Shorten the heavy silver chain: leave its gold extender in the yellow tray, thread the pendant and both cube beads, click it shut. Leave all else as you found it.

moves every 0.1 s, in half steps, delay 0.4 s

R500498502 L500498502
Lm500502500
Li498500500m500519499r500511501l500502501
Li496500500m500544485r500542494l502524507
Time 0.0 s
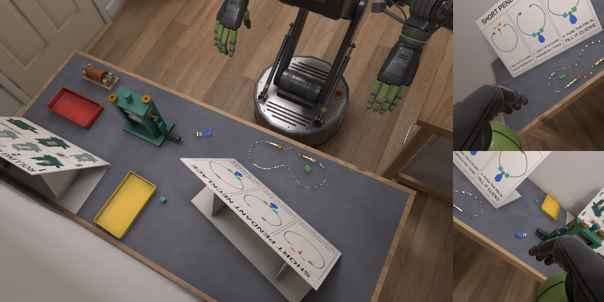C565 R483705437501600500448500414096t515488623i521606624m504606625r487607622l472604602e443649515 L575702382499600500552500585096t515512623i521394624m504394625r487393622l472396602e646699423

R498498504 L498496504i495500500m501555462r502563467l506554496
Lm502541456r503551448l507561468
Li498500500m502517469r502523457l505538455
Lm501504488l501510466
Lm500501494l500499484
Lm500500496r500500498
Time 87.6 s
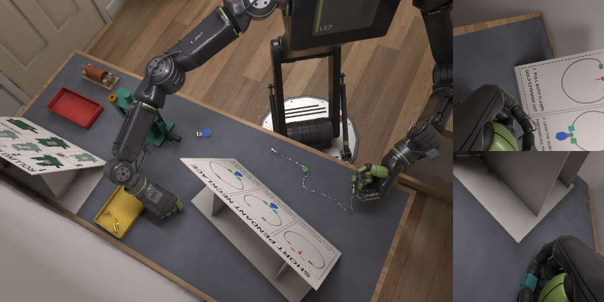C565 R424755323500600501585501447005t518532606i518561608m507544567r491540560l479539554e433689397 L552724324400499496497440580000t517461606i519449608m507455563r490458556l478458551e640731409

R504436508500508496500
R509424514502518492500r499501499l500501499
R513420521504526490500
R515422525507530488500
R515424527509534486500r500502499l500501499
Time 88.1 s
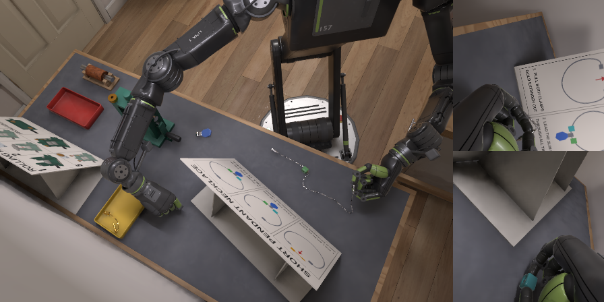C565 R424748323501600501584500446006t518532606i518561608m507545563r491541557l479540552e431686400 L552724324400499496497440580000t517461606i519449608m507455563r490458556l478458551e640731409

R517424527509536486500
R517426525507536486500
R515428525507534486500
R515426525507534486500
R515426527509534486500
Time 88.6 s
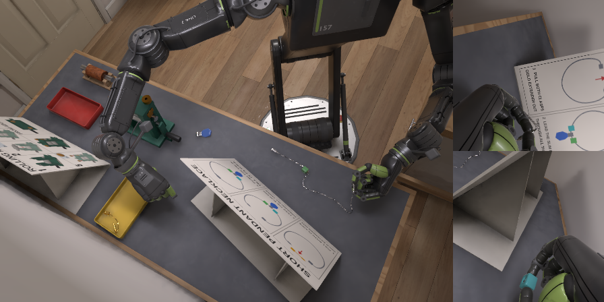C565 R428728329512599506565496424006t518532606i518561608m507545563r490543556l478541551e423675414 L552724324400499496497440580000t517461606i519449608m507455563r490458556l478458551e640731409

R515428527509534486500
R515428525507536486500
R517428525509536488500e502464546
R519428527509534486500e502472540
R523428527509534484500e504472538
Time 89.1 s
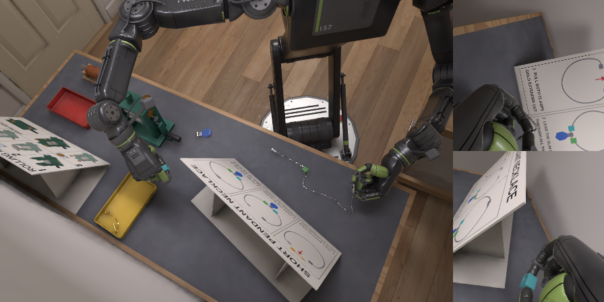C565 R432709336526596507538496407006t518532606i518561608m507545563r490543556l478541551e421662427 L552724324400499496497440580000t517461606i519449608m507455563r490458556l478458551e640731409

R529428525511534485500e506468532
R539432524515530485500e509466526
R553434521517528483500e507472516
R571442518521522479500e504482498
R585454512525516477500e501490484
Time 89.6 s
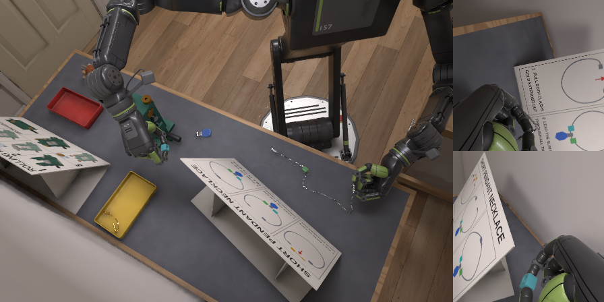C565 R438690342540592504506502400006t518532606i518561608m507545563r490543556l478541551e422652439 L552724324400499496497440580000t517461606i519449608m507455563r490458556l478458551e640730409

R598474505525506477500e496508466
R606490497525496479500e493528440
R596504495523492481500e491548433
R578512494517494483500e493566436
R566510495513494485500e497612430
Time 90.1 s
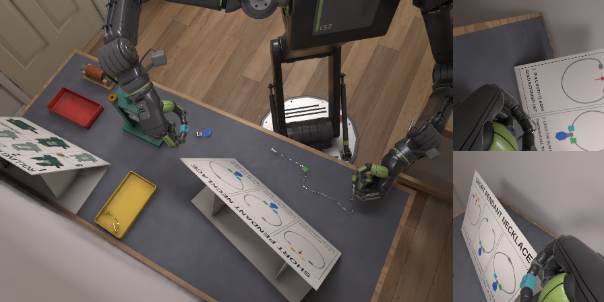C565 R458677346557581513491522403006t518532606i518561608m507545563r490543556l478541551e423648437 L552724324400499496497440580000t517461606i519449608m507455563r490458556l478458551e640730409

R570516495513496485500e512646411
R584524492513498481500e524626419
R599534491513500477500
R602544493513504475500
R596550493513510475500
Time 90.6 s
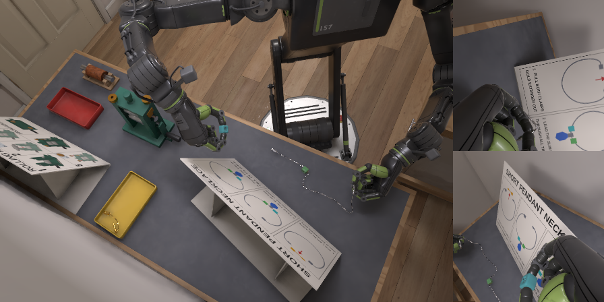C565 R479680345567568529501538408006t518532606i518561608m507545563r490543556l478541551e422672418 L552724324400499496497440580000t517461606i519449608m507455563r490458556l478458551e640730409

R590556494511514473500
R586562494507518472500
R584568494505522472500
R582570494505524472500
R582572494505526472500
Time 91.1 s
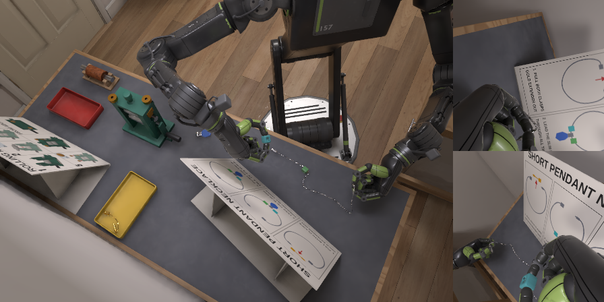C565 R505692342582547532506548413006t518532606i518561608m507545563r490543556l478541551e428690408 L552724324400499496497440580000t517461606i519449608m507455563r490458556l478458551e640730409

R582572494505526472500
R582572496505526472500
R578568496505526472500
R570562497505524476500
R556550497503518482500
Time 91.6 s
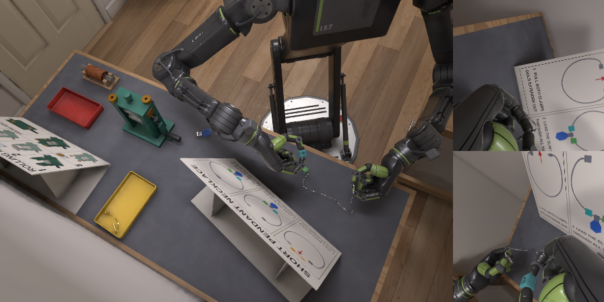C565 R528710338596522515501553415006t518532606i518561608m507545563r490543556l478541551e435707411 L552724324400499496497440580000t517461606i519449608m507455563r490458556l478458551e640730409

R540534498503514488500
R524520499502508492500
R510510502
R502502502500502500500
hold
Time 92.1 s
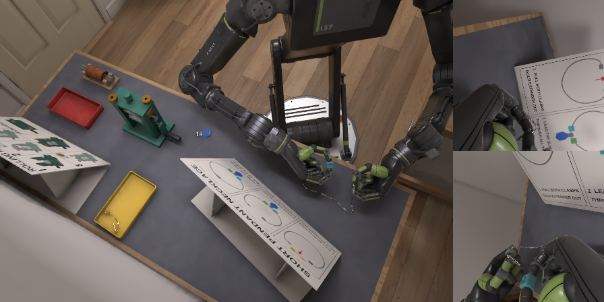C565 R544724336600502498497556418006t518532606i518561608m507545563r490543556l478541551e449725415 L552724324400499496497440580000t517461606i519449608m507455563r490458556l478458551e640730409

hold
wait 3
R512506493 L500494502500500502500
R525514483 L498492500502500504500
R533518480502500502500
R533520482
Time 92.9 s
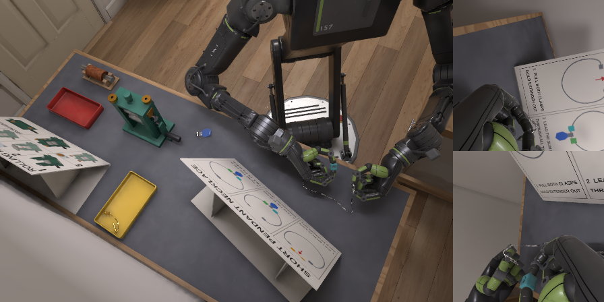C565 R546726336600501496496557418006t518532606i518561608m507545563r490543556l478541551e451727416 L552724324400499496497440580000t517461606i519449608m507455563r490458556l478458551e640730409

R531518482
R529516481 L500496504
R521508487
R512502491502500500500
R504494492
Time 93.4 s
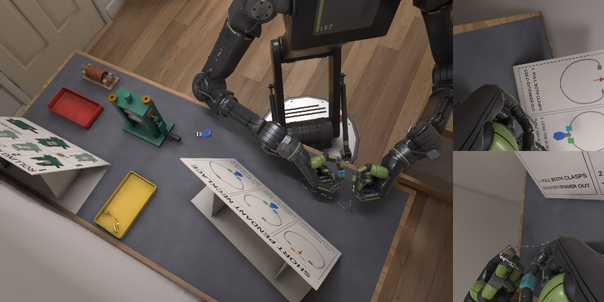C565 R552730331600502496496558419006t518532606i518561608m507545563r490543556l478541551e459732412 L552724324400497496498439579000t517461606i519449608m507455563r490458556l478458551e639731408

R502490494
R500486494
R500482492
R500480492
R500484492
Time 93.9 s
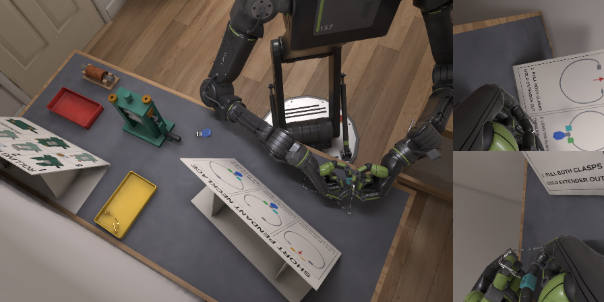C565 R556732328600502496496559419006t518532606i518561608m507545563r490543556l478541551e463733408 L551723324400497496498439579000t517461606i519449608m507455563r490458556l478458551e639731408

R500488496t499504498i502492496
hold
hold
R500498502
hold
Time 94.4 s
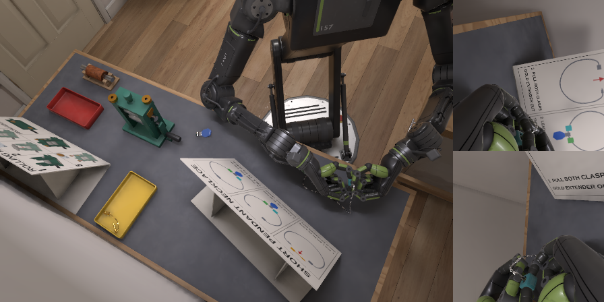C565 R556728325600502496496559419006t518532606i518561608m507545563r490543556l478541551e463732406 L551723324400497496498439579000t517461606i519449608m507455563r490458556l478458551e639731408

hold
hold
R500498502
hold
hold
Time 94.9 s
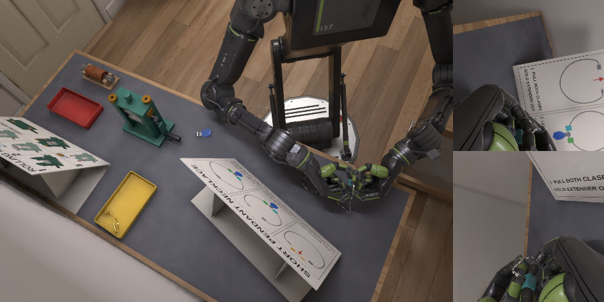C565 R556728325600502496496559419005t517532606i519561608m507545563r490543556l478541551e463732406 L551723324400497496498439579000t517461606i519449608m507455563r490458556l478458551e639731408

R500498502 Lr500499500
Lt502485490i503514489m500500502r500500501l500500501
Lt501496497i501501496m500501507r500501506l500501503
Lt501505501i499491500m500501506r500501505l500501505
Lt500508502i498489500m499501508r500502507l501501504
R500498502 Lt500509503i498489501m499500506r500501505
Lt500504500i499495500m500500502r500501503l500500502
Rt501505498 Lt500500499i500499500m500500502r500500502l500500502
Li500501500
hold
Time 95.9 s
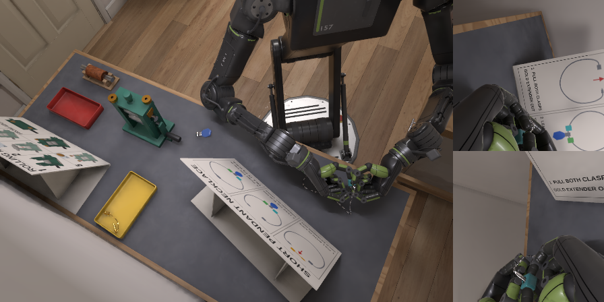C565 R556728325600502496496559419005t517532606i519561608m507545563r490543556l478541551e463732406 L551723324400497496498439579004t518467607i518440608m506456571r490460563l478460556e639731408

Li500501500l501501501
hold
hold
L520498503l500500501
L538500504498498500500
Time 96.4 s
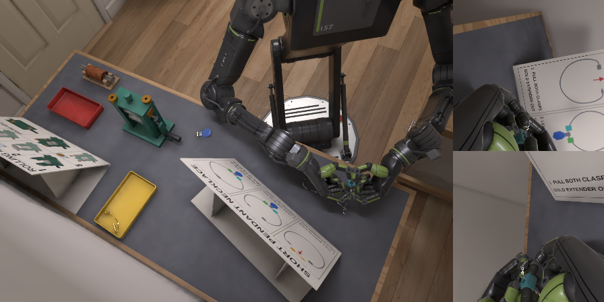C565 R556728325600502496496559419005t517532606i519561608m507545563r490543556l478541551e463732406 L551723324400497496498439579007t518468606i518437608m506457574r490460566l478460558e639731408

L536510508494500498500
L521520511488502497500
L509526512484502495500
L501528512484502495500
L499526512486502495500
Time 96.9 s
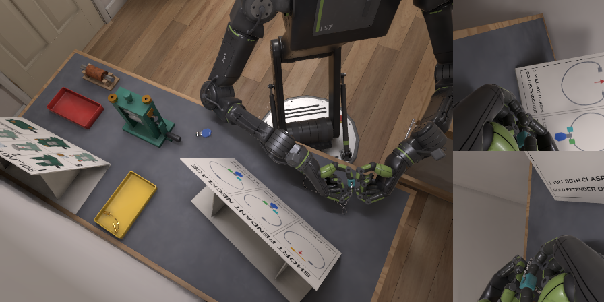C565 R556728325600502496496559419005t517532606i519560608m507545563r490543556l478541551e463732406 L556724324400498495497440580006t518468606i518437608m506457574r490460566l478461560e643730411

L500524510486502495500
L502514508492502498500
hold
L500498502
hold
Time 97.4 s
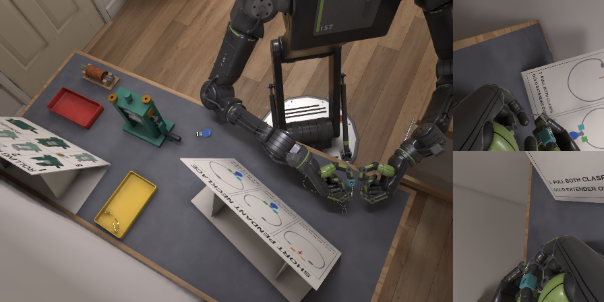C565 R556728325600502496496559419005t517532606i519561608m507545563r490543556l478541551e463732406 L558731327400501497497451587006t518468606i518437608m506457574r490460566l478461560e644732416

hold
hold
hold
L498496502
hold
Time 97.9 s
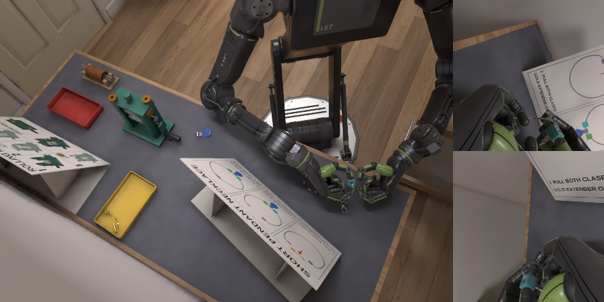C565 R556728325600502496496559419005t517532606i519561608m507545563r490543556l478541551e463732406 L558733327400502498497453588006t518468606i518437608m506457574r490460566l478461560e644732416

hold
hold
hold
hold
hold
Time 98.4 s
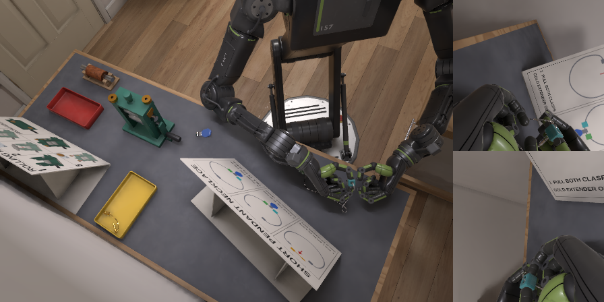C565 R556728325600502496496559419005t517532606i519561608m507545563r490543556l478541551e463732406 L558732327400502498497453588006t518468606i518437608m506457574r490460566l478461560e644732416

hold
hold
hold
hold
hold
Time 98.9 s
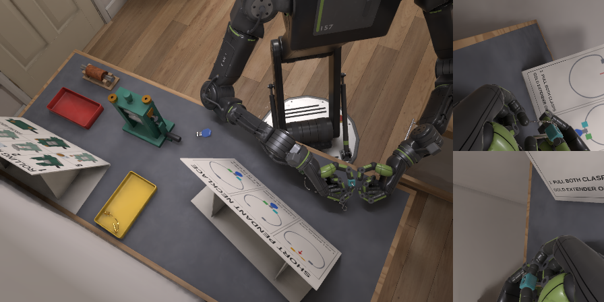C565 R556728325600502496496559419005t517532606i519560608m507545563r490543556l478541551e463732406 L558732327400502498497453588006t518468606i518437608m506457574r490460566l478461560e644732416

hold
hold
hold
hold
hold
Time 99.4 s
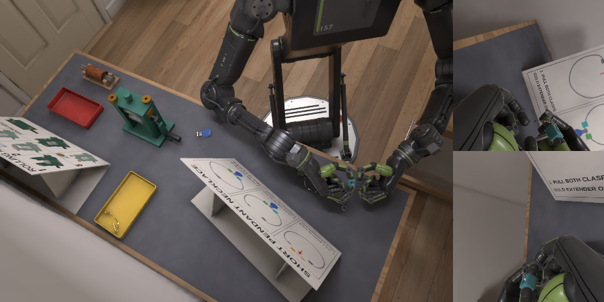C565 R556728325600502496496559419005t517532606i519560608m507545563r490543556l478541551e463732406 L558732327400502498497453588006t518468606i518437608m506457574r490460566l478461560e644732416

hold
hold
hold
hold
hold
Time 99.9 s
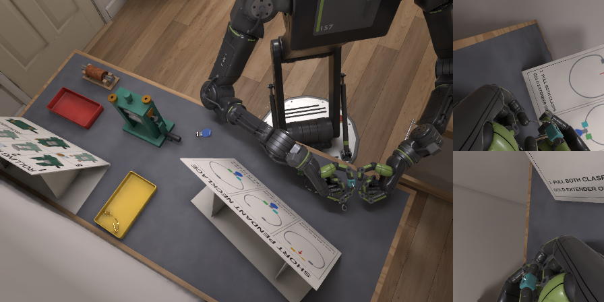C565 R556728325600502496496559419005t517532606i519560608m507545563r490543556l478541551e463732406 L558732327400502498497453588006t518468606i518437608m506457574r490460566l478461560e644732416

hold
hold
hold
hold
hold
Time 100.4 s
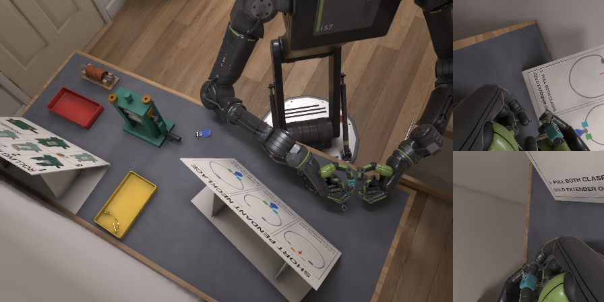C565 R556728325600502496496559419005t517532606i519560608m507545563r490543556l478541551e463732406 L558732327400502498497453588006t518468606i518437608m506457574r490460566l478461560e644732416

hold
hold
hold
hold
hold
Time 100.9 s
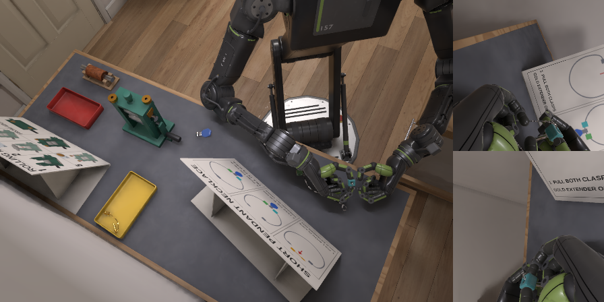C565 R556728325600502496496559419005t517532606i519560608m507545563r490543556l478541551e463732406 L558732327400502498497453588006t518468606i518437608m506457574r490460566l478461560e644732416

hold
hold
hold
hold
hold
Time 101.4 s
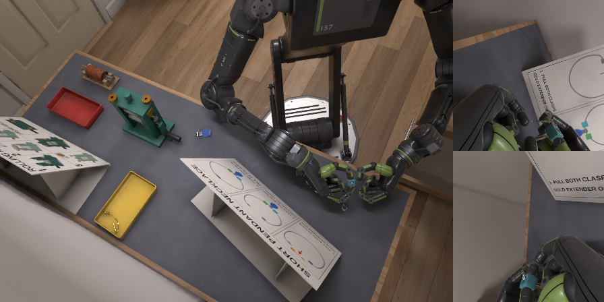C565 R556728325600502496496559419005t517532606i519560608m507545563r490543556l478541551e463732406 L558732327400502498497453588006t518468606i518437608m506457574r490460566l478461560e644732416

hold
hold
hold
hold
hold
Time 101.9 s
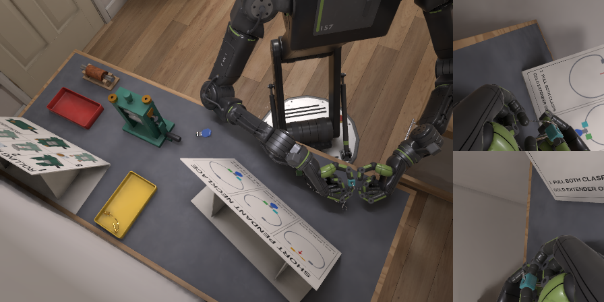C565 R556728325600502496496559419005t517532606i519560608m507545563r490543556l478541551e463732406 L558732327400502498497453588006t518468606i518437608m506457574r490460566l478461560e644732416

hold
hold
hold
hold
hold
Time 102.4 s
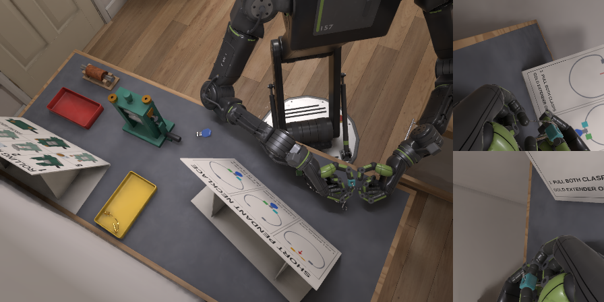C565 R556728325600502496496559419005t517532606i519560608m507545563r490543556l478541551e463732406 L558732327400502498497453588006t518468606i518437608m506457574r490460566l478461560e644732416

hold
hold
hold
hold
hold
